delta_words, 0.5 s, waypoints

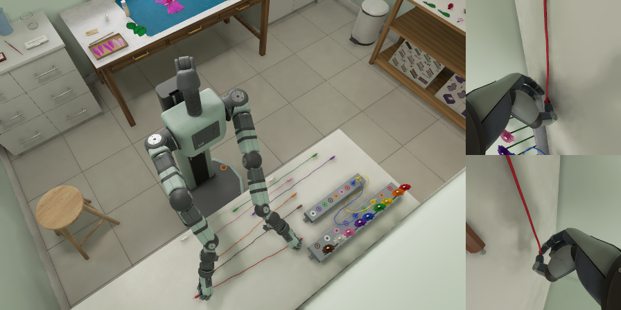R -183 1538 190, -56 76 -33, 50 -1 -87, 0, tips 14 30 91, 16 45 92, 6 37 57, -9 35 51. L 271 1565 430, 63 75 19, -28 -1 96, 12, tips 14 -22 90, 14 -57 92, 5 -37 63, -8 -34 56. Base. Camera 1570, -2 86 50, 100 3 0

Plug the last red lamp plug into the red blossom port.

R right 0 open 1t501504498i500496498m500500501r500500500 L left 1 down 5 tipaway 0 close 1t500499500i500501500m500500500r500500499 B500500500
